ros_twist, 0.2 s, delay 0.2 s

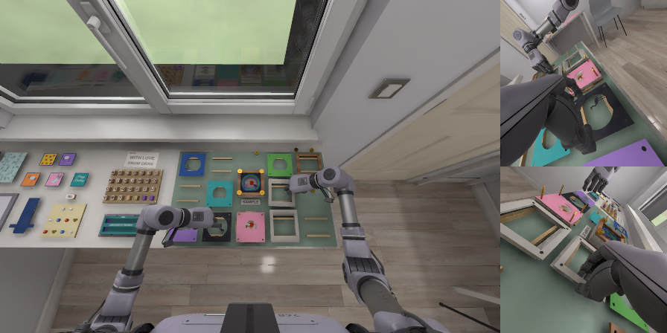R 390 -205 32, 0 0 -100, 0 100 0, 9, tips 15 36 124, 22 60 125, 5 59 125, -11 40 61, -27 38 55. L 244 174 73, -4 0 -100, -6 100 0, 27, tips 15 -17 109, 24 -75 109, 5 -44 74, -11 -40 66, -27 -38 59. Base. Head 0 69. Camera 216 0 814, 36 0 -93, 0 -100 0

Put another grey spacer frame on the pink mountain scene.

right_twist: {linear: {x: 0.000, y: 0.000, z: 0.000}, angular: {x: 0.00, y: 0.00, z: 0.00}}
right_gripper: {position: 0.000}
right_thumb: {thumb_x: 0.000, thumb_y: 0.000, thumb_z: 0.000}
right_index: {index_x: 0.000, index_y: 0.000, index_z: 0.000}
right_middle: {middle_x: 0.000, middle_y: 0.000, middle_z: 0.000}
right_ring: {ring_x: 0.000, ring_y: 0.005, ring_z: -0.008}
right_little: {little_x: 0.000, little_y: 0.005, little_z: -0.007}
left_twist: {linear: {x: -0.007, y: 0.240, z: -0.016}, angular: {x: 0.03, y: -0.01, z: 0.13}}
left_gripper: {position: 0.028}
left_thumb: {thumb_x: 0.000, thumb_y: 0.000, thumb_z: 0.000}
left_index: {index_x: 0.000, index_y: 0.000, index_z: 0.000}
left_middle: {middle_x: 0.000, middle_y: 0.000, middle_z: 0.000}
left_ring: {ring_x: 0.000, ring_y: 0.000, ring_z: 0.000}
left_little: {little_x: 0.000, little_y: 0.000, little_z: 0.000}
cmd_vel: {linear: {x: 0.000, y: 0.000}, angular: {z: 0.00}}
head: {pan: 0.00, tilt: 0.00}
